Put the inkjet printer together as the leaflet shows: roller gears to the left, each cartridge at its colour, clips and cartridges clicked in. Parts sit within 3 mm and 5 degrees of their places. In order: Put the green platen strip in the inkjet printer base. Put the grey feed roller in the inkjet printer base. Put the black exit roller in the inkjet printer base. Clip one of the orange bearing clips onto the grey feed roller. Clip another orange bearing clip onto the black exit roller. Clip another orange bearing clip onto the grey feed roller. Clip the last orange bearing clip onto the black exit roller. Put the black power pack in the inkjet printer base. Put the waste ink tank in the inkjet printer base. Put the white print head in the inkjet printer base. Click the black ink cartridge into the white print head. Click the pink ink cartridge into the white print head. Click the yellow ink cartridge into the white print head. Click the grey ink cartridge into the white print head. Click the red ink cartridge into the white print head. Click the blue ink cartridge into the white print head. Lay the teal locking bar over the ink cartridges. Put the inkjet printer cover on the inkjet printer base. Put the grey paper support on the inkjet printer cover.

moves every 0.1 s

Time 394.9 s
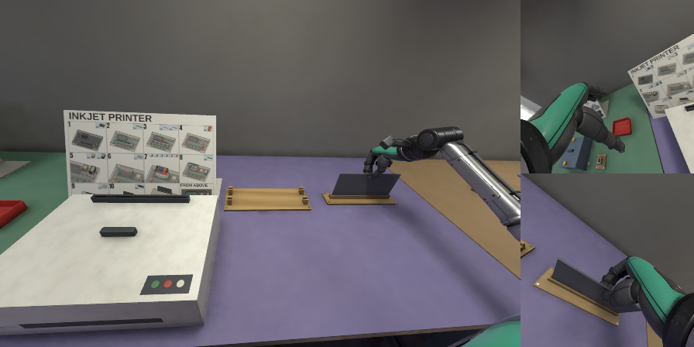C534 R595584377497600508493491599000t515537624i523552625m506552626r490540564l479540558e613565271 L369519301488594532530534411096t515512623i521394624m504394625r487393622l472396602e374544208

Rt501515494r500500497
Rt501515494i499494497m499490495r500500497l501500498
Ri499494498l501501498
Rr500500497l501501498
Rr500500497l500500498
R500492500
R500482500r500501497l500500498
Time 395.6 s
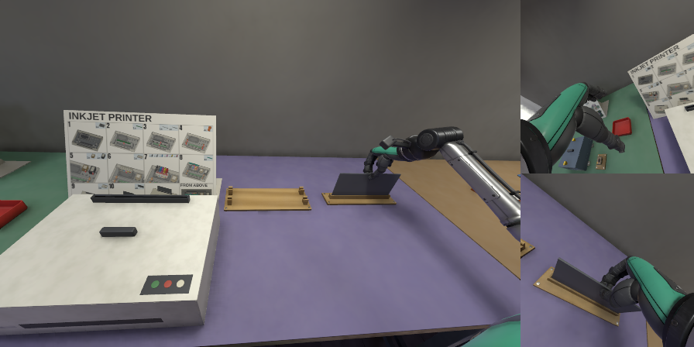C534 R595584377497600508493492599000t515538624i523552625m506551626r490540559l479540553e613564271 L369518301488594532530534411096t515512623i521394624m504394625r487393622l472396602e374544208

R499467500
R495455499
R487447499r499501499l500501499
R478449498
R468456498499500501500
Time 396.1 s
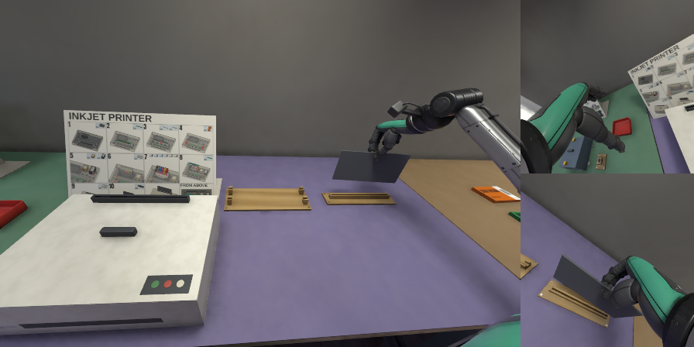C534 R590562377497600508493492599000t516538624i523552625m506551625r490541557l478541552e614553276 L369518301488594532530534411096t515512623i521394624m504394625r487393622l472396602e374544208

R458465498r500502499l500501499
R450474498
R446482498
R444489497
R444494496
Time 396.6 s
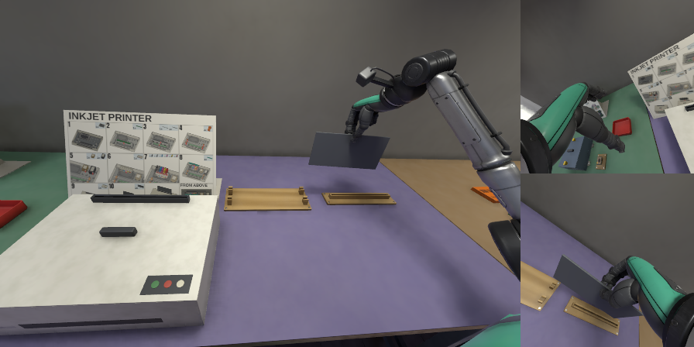C534 R568551376497600507493493599000t516538624i523552625m506551625r490543556l478542551e603554289 L369519301488594531530534411096t515512623i521394624m504394625r487393622l472396602e374544208

R444497496
R444498497
R444498497
R444498496
R444498494
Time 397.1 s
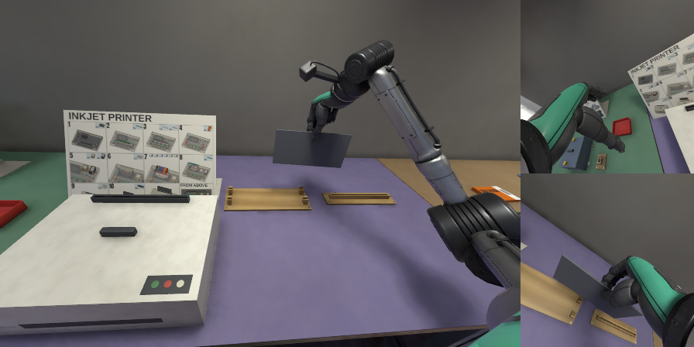C534 R537551374496600507493493599000t516538624i523552625m506551625r490543556l478542551e588557300 L369518301488594531530534411096t515512623i521394624m504394625r487393622l472396602e374544208

R444498492500500500500
R445499490
R445498489499500500500
R446498487
R446498485
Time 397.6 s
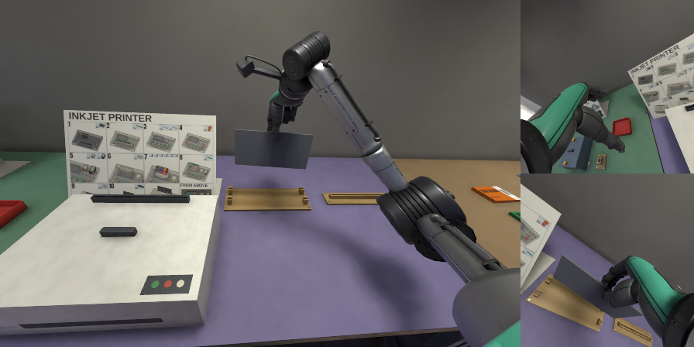C534 R508550369497600506493494600000t516538624i523552625m506551625r490543556l478542551e569556308 L369518301488594531530534411096t515512623i521394624m504394625r487393622l472396602e374544208

R447499482e466495507
R448498480
R449498479
R449498477500500500500
R449499476
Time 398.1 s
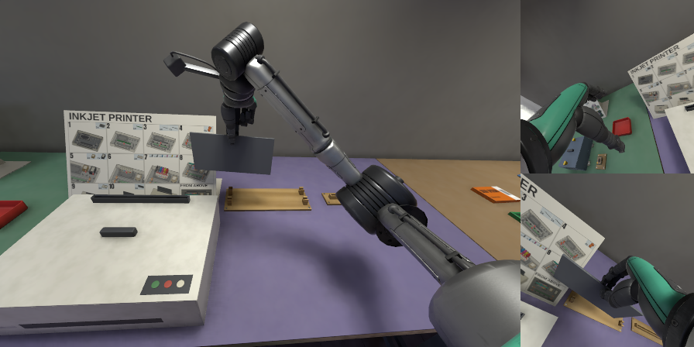C534 R481550359497600506493494600000t516538624i523552625m506551625r490543556l478542551e549553311 L369519301488594531530534411096t515512623i521394624m504394625r487393622l472396602e374544208

R450499475e463492498
R450498474e468483498
R451497474t500515495m499492496e472474498
R451498474e473470496
R451499475e471468493
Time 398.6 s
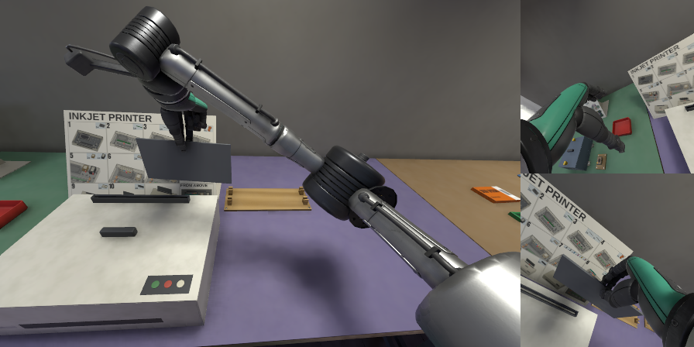C534 R455551345498600506494494600000t515538624i523552625m506551626r490543556l478542551e532543310 L369519301488594531530534411096t515512623i521394624m504394625r487393622l472396602e374544208

R450498475499500501500e468467489
R450498475e466466485
R458499479e469471484
R471502485e481481488
R485502492e489489493
